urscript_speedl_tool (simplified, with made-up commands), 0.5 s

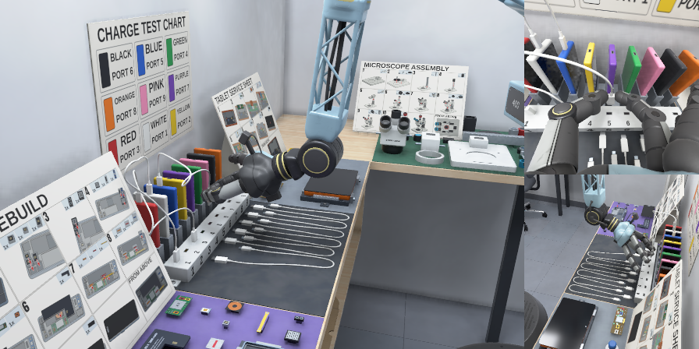R -109 453 1071, -84 44 32, 33 -4 94, 9, tips 0 -18 175, 30 126 156, 0 15 177, -30 125 156. Base. Camera 574, 0 36 93, 100 -1 0

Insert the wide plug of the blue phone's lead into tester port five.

speedl(in_tool([-0.036, -0.001, 0.021, -0.03, -0.02, 0.04]), a=5)
rq_move(255)
set_thumb([0.000, 0.000, 0.000])
set_index([0.000, 0.000, 0.000])
set_middle([0.000, 0.000, 0.000])
set_ring([0.000, 0.000, 0.000])
set_base([0.000, 0.000, 0.000])
